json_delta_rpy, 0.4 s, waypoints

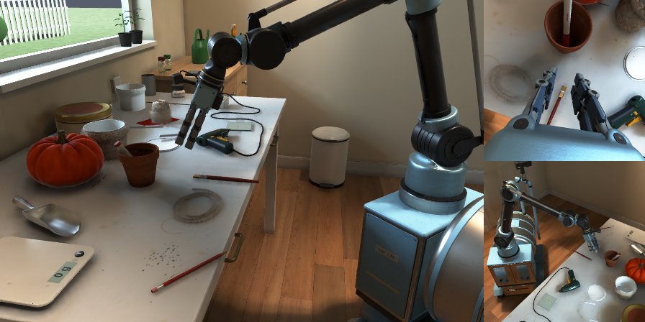R 558 724 131, 22 35 -91, 83 -55 0, 38. Camera -386 1172 497, 77 -51 -39, -55 -83 0

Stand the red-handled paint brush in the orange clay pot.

{"arm": {"position": {"x": -22.5, "y": -45.0, "z": -78.3}, "rotation": {"roll": -20.4, "pitch": 12.7, "yaw": -13.3}}}
